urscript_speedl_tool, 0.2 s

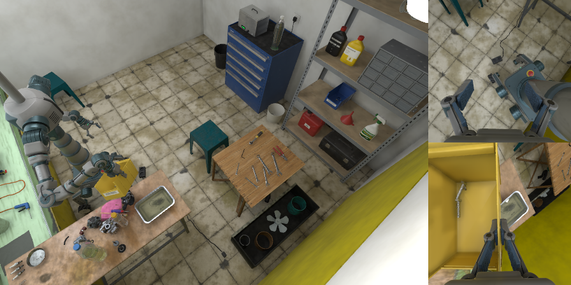R -561 1341 613, 31 95 4, 95 -31 6, 2. L -968 1589 1113, 47 87 -13, -30 1 -96, 96. Base. Camera 2302, 0 84 54, 100 0 0

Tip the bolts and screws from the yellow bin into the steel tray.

speedl(in_tool([-0.039, 0.213, 0.004, -0.31, -0.35, -0.27]), a=5) # right
rq_move(255) # right
speedl(in_tool([0.001, -0.001, 0.001, 0.00, 0.00, 0.00]), a=5) # left
rq_move(0) # left
set_base([0.000, 0.000, 0.00])
